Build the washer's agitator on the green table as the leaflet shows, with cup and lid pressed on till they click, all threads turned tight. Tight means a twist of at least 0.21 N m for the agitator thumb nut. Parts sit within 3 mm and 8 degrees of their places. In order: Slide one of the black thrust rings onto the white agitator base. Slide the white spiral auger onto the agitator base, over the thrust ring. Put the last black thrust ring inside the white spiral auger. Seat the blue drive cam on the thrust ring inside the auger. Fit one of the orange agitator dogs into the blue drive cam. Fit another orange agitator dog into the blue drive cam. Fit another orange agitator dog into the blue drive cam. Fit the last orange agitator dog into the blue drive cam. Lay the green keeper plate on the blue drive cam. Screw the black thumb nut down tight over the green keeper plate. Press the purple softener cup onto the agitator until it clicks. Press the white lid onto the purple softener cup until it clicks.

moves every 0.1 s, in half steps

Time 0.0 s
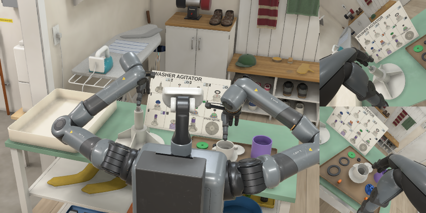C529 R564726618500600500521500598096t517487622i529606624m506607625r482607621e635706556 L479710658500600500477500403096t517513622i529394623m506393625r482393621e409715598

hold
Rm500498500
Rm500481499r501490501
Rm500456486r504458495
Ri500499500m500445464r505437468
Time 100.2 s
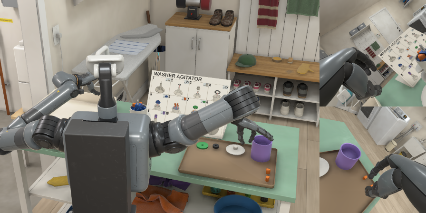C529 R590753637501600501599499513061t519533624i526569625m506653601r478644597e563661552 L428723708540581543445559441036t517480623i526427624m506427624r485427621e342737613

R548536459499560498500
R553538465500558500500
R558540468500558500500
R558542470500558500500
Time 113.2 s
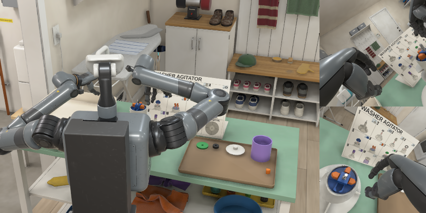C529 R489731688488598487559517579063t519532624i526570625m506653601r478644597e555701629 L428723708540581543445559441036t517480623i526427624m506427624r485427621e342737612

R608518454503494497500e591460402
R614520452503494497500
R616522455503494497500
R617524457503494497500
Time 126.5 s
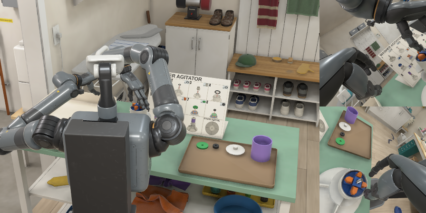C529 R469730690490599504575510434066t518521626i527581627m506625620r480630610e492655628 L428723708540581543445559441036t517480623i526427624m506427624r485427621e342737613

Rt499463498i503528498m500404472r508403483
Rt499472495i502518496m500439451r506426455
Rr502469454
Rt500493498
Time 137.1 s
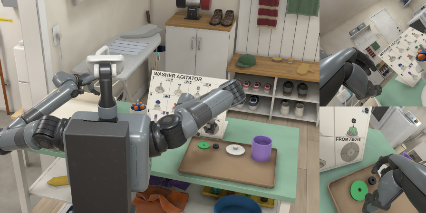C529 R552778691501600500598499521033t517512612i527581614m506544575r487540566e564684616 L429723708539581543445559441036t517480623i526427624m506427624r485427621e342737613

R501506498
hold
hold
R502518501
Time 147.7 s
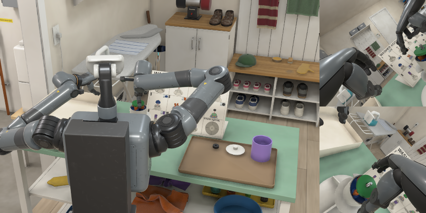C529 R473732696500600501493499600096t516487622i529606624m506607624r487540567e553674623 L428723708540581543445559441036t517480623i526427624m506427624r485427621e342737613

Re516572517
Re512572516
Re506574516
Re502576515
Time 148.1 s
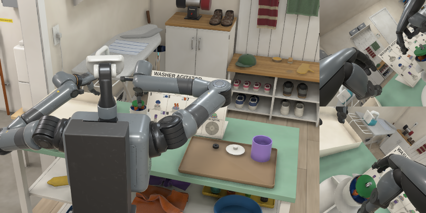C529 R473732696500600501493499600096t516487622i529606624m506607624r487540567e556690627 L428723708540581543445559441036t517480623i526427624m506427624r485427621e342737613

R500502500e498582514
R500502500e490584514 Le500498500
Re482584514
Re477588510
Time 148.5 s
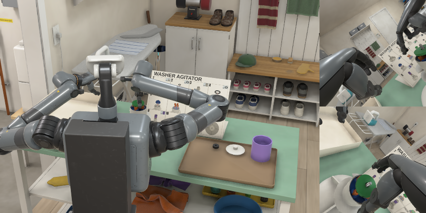C529 R473732696500600501493499600096t516487622i529606624m506607624r487540567e554707629 L428723708539581543445559441036t517480623i526427624m506427624r485427621e342737613

R501502498e469590508
R502502499e467576506
R500502500498500499500e476546504
R500500500e491512502
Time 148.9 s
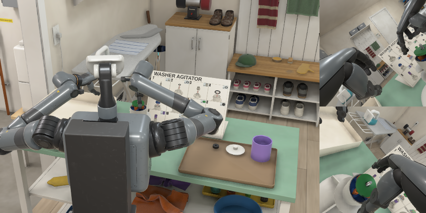C529 R473732696500600500493500600096t516487622i529606624m506607624r487540567e548723631 L428723708540581543445559441036t517480623i526427624m506427624r485427621e342737613

hold
hold
hold
hold
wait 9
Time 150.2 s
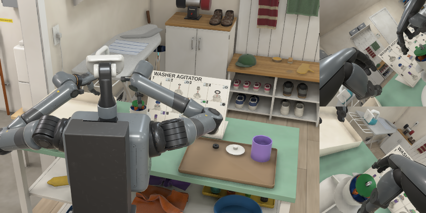C529 R473732696500600500493500600096t516487622i529606624m506607624r487540567e548723631 L428723708540581543445559441036t517480623i526427624m506427624r485427621e342737612

R511482499500494500500t500510502i500497501m500496500
R526466497500488500500t500516502i499491501m500490500
R555470494500482500500t500516501i499488501m500488500
R585488492500478500500t500511500i499488500m500488500
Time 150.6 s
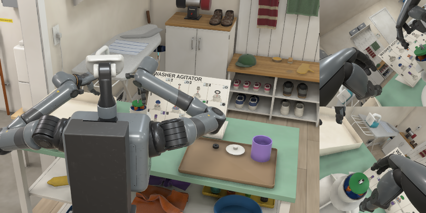C529 R479728695500600500485500599079t517501624i528597625m506598624r487540567e552721628 L428723708540581543445559441036t517480623i526427624m506427624r485427621e342737612

R608508490500474500500t500511500i499489500m500488500
R617524490500470500500t500510500i499489500m500488500
R617536490500470500500t500510500i499488500m500488500
R615542490500470500500t500505500i499490500m500490500
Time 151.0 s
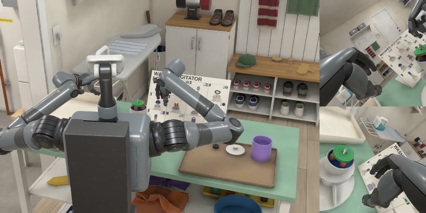C529 R503732693500600501465499594052t517514624i527582625m506583625r487540567e567724610 L429723708540581543445559441036t517480623i526427624m506427624r485427621e342737612

R613546489498470499500t500503500i500495500m500495500
R612550491499470498500t500499500i500499500m500499500
R610554490501470498500t501508499i500496499m500496499r500500499
R606556489500470500500t500501500i500499500m500498500r500501500
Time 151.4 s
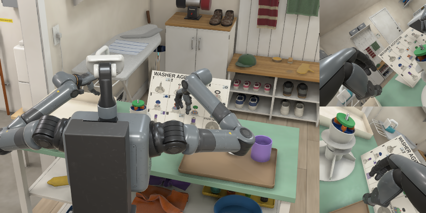C529 R527743691500600500445500583043t517517624i526577625m506577624r487540567e575725594 L428723708540581543445559441036t517480623i526427624m506427624r485427621e342737612

R604558491498470499500t500505500i500496500m500497500r500500499
R604562491499470498500t500498500i500501500m500501500r500500501
R602568492501470498500m500501500
R598572491501470498500
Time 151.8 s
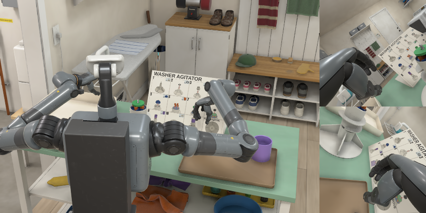C529 R549756689500600500428500569040t517519623i526575624m506576624r487540567e576728588 L428723708540581543445559441036t517480623i526427624m506427624r485427621e342737612

R588572490499470498500
R572570493499472498500
R551562497501478498500
R530552498500484500500
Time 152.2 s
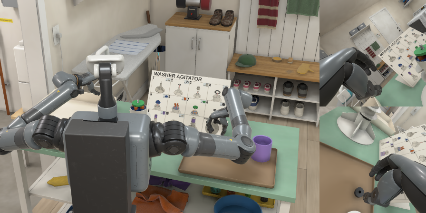C529 R565771688500600500415500553041t517518623i526576624m506576624r487540567e574731591 L428723708539581543445559441036t517480623i526427624m506427624r485427621e342737612

R513528497
hold
R500500500501500498500
hold
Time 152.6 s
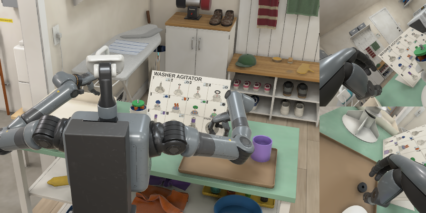C529 R567775688500600500413500550041t517518623i526576624m506576624r487540567e573732592 L428723708540581543445559441036t517480623i526427624m506427624r485427621e342737612

R498502501
R493514502
R488530505
R488540507
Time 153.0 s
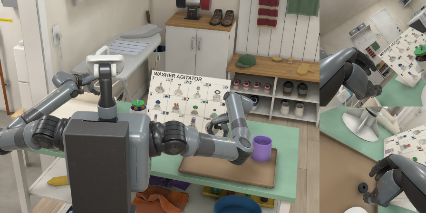C529 R566778688500600500414500550041t517518623i526576624m506576624r487540567e573734592 L428723708540581543445559441036t517480623i526427624m506427624r485427621e342737612

R490544506
R495540503
R498534499
R498526499
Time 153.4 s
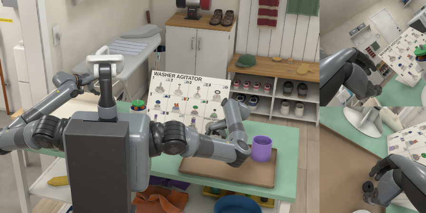C529 R564787689500600500413500550041t517518623i526576624m506576624r487540567e571737593 L428723708539581543445559441036t517480623i526427624m506427624r485427621e342737612

R500518500
hold
R500502500
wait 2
Rt500505500i500495500m500495500
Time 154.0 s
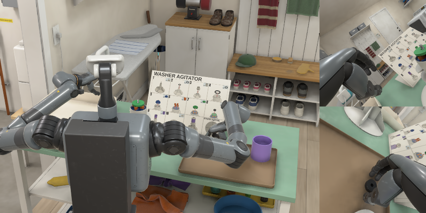C529 R564789689500600500413500550041t517518623i526576624m506576624r487540567e570738593 L428723708540581543445559441036t517480623i526427624m506427624r485427621e342737612

Rt500511500i499490500m500489500
Rt500512500i499489500m500488500
Rt500502500i500499500m500499500r500500499
Rt501509498i500496499m500497499r500500498
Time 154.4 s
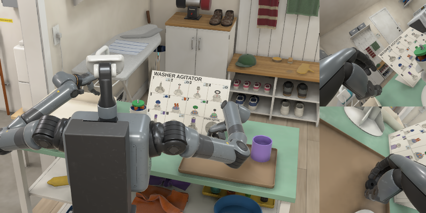C529 R564789689500600500413500550024t517526624i525567625m506567625r487540567e570738593 L428723708540581543445559441036t517480623i526427624m506427624r485427621e342737612

Rt502519494i499492497m500493496r500500497
Rt502524492i499488497m500489496r500500497
Rt502521493i499488497r500500497
Rt502522493i499487497m500488496r500500497
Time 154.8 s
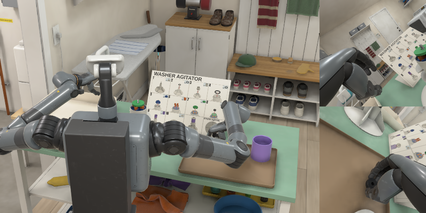C529 R564789689500600500413500550021t517530623i525567624m506567624r487540563e570738593 L428723708539581543445559441036t517480623i526427624m506427624r485427621e342737612

Rr500500497
R500490500r500500497
R500474500m500489496r500500497
R496454501500494500500
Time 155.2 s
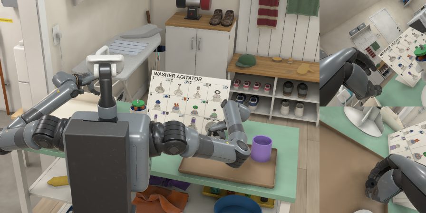C529 R564787689500600500414500550020t517529623i525566625m506566624r487540560e571737593 L428723708539581543445559441036t517480623i526427624m506427624r485427621e342737612

R489434501500482500500r500501498
R475418501500470500500
R456412503500462500500
R439414504500456500500r500501499
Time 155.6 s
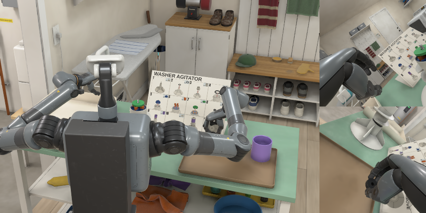C529 R559771689501600501405500532020t517529623i525566625m506566624r487541558e571732598 L428723708539581543445559441036t517480623i526427624m506427624r485427621e342737613

R428418505498456499500
R419424507498456501500e483470554
R415430506499456502500e479474556
R413432508500454500500e475468555
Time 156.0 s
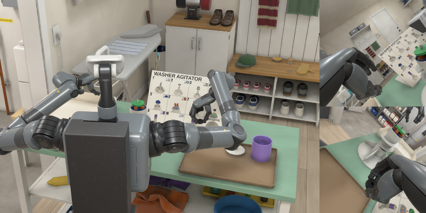C529 R543754691501600500400501499020t517529623i525566625m506566624r487542557e568726609 L428723708539581543445559441036t517480623i526427624m506427624r485427621e342737613

R409436507500454500500e477452556
R407438508499456502500e477436554
R407442508499456502500e471432554
R405446507499456502500e460436556
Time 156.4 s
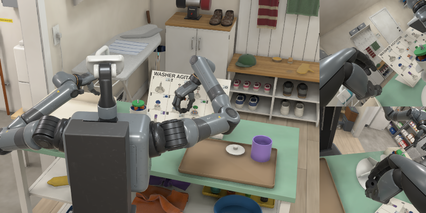C529 R523741692501600500406501466020t517529623i525566625m506566624r487542557e562714621 L428723708539581543445559441036t517480623i526427624m506427624r485427621e342737613

R403448507500456500500e449444557
R401452506500456500500e441442557
R399454506499456502500e433436555
R398456508499458502500e425436546
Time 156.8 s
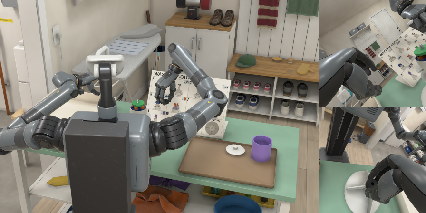C529 R502730694500600500423500437020t517529623i525566625m506566624r487542557e550701633 L428723708539581543445559440036t517480623i526427624m506427624r485427621e342737612

R399460506500456500500e410444548
R401466506502458501500e406456541
R405474507502462501500e402460534
R420488505500466500500e407460523
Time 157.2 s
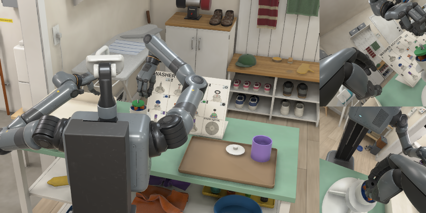C529 R480723695500600500446500416020t517529623i525566625m506566624r487542557e529690642 L428723708539581543445559441036t517480623i526427624m506427624r485427621e342737613

R441504503500474500500e428470512
R466508501502484501500e459484507
R487506501e485492502
Re498496501
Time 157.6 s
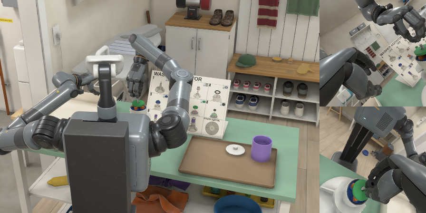C529 R471724696501600500458501409020t517529623i525566625m506566624r487542557e519686643 L428723708540581543445559441036t517480623i526427624m506427624r485427621e342737613

R502500499500500500500
hold
R500504500498500499500
R501510502494500498500e481490501
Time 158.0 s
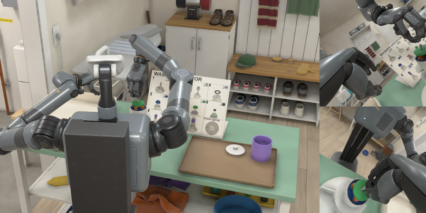C529 R472724696501600500458500409020t517529623i525566625m506566624r487542557e519686643 L428723708540581543445559441036t517480623i526427624m506427624r485427621e342737613

R503512503494500498500e479486501
R502510501e492492500
R501510498e499500502
R502510499e501502502
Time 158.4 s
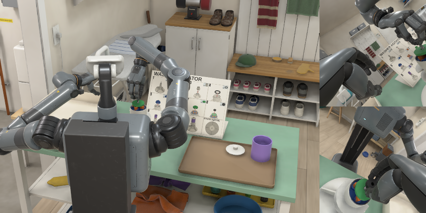C529 R472727696501600497458498409020t517529623i525566625m506566624r487542557e516684643 L428723708540581543445559441036t517480623i526427624m506427624r485427621e342737613

R502512501e503506503
R500512500
R498512499
R500510500
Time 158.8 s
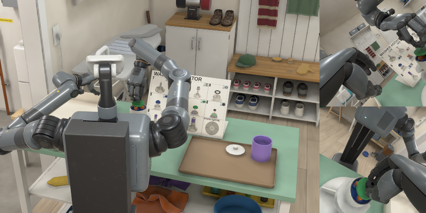C529 R472729696501600497458498409020t517529623i525567625m506566624r487542557e517685644 L428723708539581543445559441036t517480623i526427624m506427624r485427621e342737613

R500508500
hold
R500502500
hold
hold
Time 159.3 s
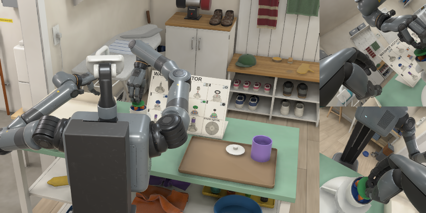C529 R472730696501600497458498409020t517529623i525567625m506566624r487542557e517686644 L428723708540581543445559441036t517480623i526427624m506427624r485427621e342737613

R500502500498526499500
R502502499498558499500
R502502499500586500500e597482472
R502502499502604501500
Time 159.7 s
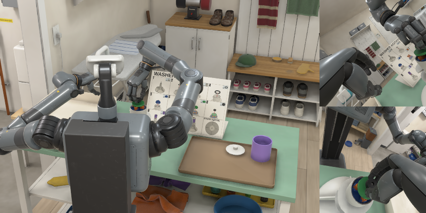C529 R472731696501600497421499439020t517529623i525567625m506566624r487542557e529684641 L428723708540581543445559441036t517480623i526427624m506427624r485427621e342737613

R502500499500612500500e611466441
R502500499499612502500
R501502498499612502500e578448428
R501502498502608501500
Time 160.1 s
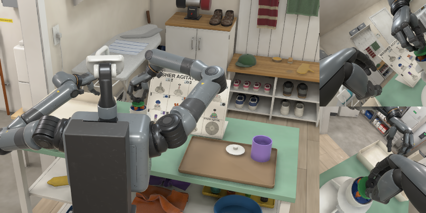C529 R472731695499600497401499516020t517529623i525567625m506566624r487542557e549676627 L428723708540581543445559441036t517480623i526427624m506427624r485427621e342737613

R500502500502596501500e525432438
R500502500500584500500
R500502500500578500500
R498500499501572502500e464420463
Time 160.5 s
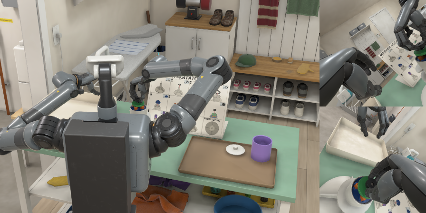C529 R472731695498600499430499571020t517529623i525567625m506566624r487542557e551661616 L428723708540581543445559441036t517480623i526427624m506427624r485427621e342737613

R498500499501568502500
R500502500500568500500e459450483
R500502500498578499500e484492506
R500502500500592500500e484506522
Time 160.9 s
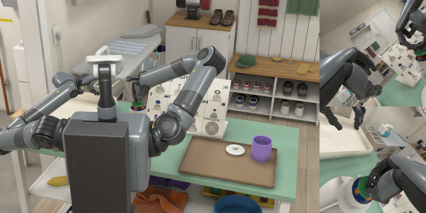C529 R472731695498600500477500597020t517529623i525567625m506566624r487542557e543651613 L428723708540581543445559441036t517480623i526427624m506427624r485427621e342737613

R500502500500602500500
R499500502501610498500
R498502501501614498500e396478534
R498502501501612498500
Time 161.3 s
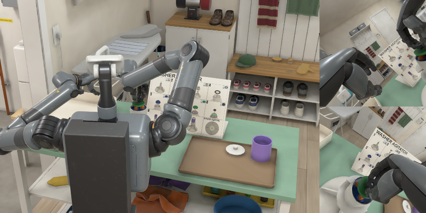C529 R472731695500600503555498584020t517529623i525566625m506566624r487542557e529648620 L428723708539581543445559441036t517480623i526427624m506427624r485427621e342737613

R498502501500612500500e391504537
R497502503500612500500
R499502502498614499500e399532537
R499502502498612499500
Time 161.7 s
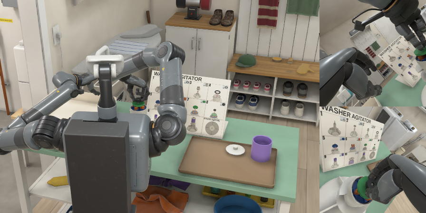C529 R472731696503600503599497515020t517529623i525566625m506566624r487542557e507651627 L428723708539581543445559441036t517480623i526427624m506427624r485427621e342737613

R498502501498604499500e427550532
R498502501498588501500
R498502499499560502500
R498502499499528502500
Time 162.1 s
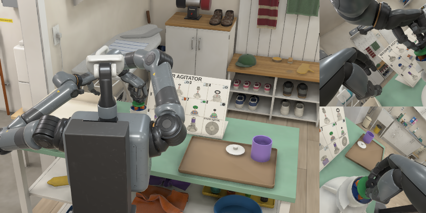C529 R472731696504600501592497461020t516529623i525566625m506566624r487542557e496661633 L428723708539581543445559441036t517480623i526427624m506427624r485427621e342737613

hold
hold
hold
Rt501512497i500493498m500494498 L506516502489498501500
R498502499500500500500t500501500i500499500m500499500 L514534502479496501500
